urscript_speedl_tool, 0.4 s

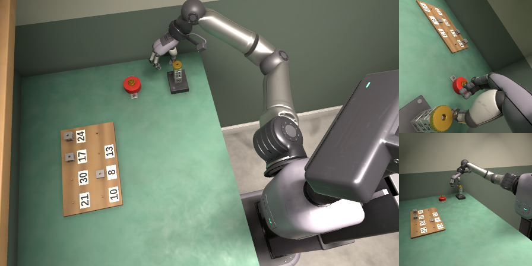R -76 791 607, 0 100 0, -94 0 -35, 28, tips 13 22 104, 20 62 105, 6 62 105, -8 34 55. Base. Camera 902, 4 91 41, 100 -5 0

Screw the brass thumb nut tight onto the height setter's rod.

speedl(in_tool([0.039, -0.043, -0.001, 0.00, 0.00, 0.00]), a=5)
rq_move(139)
set_thumb([0.001, -0.011, 0.001])
set_index([0.000, 0.000, 0.000])
set_middle([0.000, 0.000, 0.000])
set_ring([0.000, 0.000, 0.000])
set_base([0.000, 0.000, 0.000])
